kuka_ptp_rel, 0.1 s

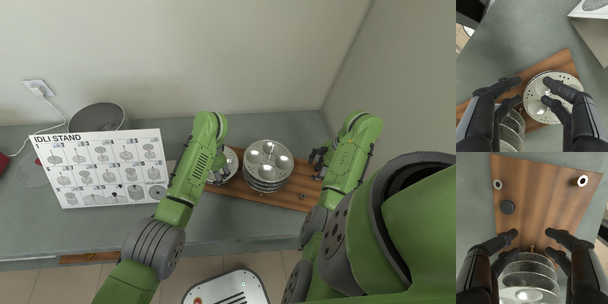R joints 48 -18 66 58 136 138 -76, 374 -469 112, 9 12 -99, -93 37 -4, 43, tips 18 -30 147, 18 30 147, -18 30 146, -18 -30 146. L joints -37 7 58 38 132 130 19, 470 -97 124, -1 3 -100, 88 48 0, 33, tips 18 25 146, 18 -25 146, -18 -25 147, -18 24 147. Torso joints 768. Base. Camera 101 -26 803, 54 -18 -82, -32 -95 0

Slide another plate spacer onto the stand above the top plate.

R: PTP_REL {A1 1.80, A2 -3.36, A3 0.35, A4 2.93, A5 1.26, A6 0.93, A7 1.70}
L: PTP_REL {A1 1.49, A2 -1.43, A3 -0.19, A4 1.53, A5 0.51, A6 -0.25, A7 2.14}
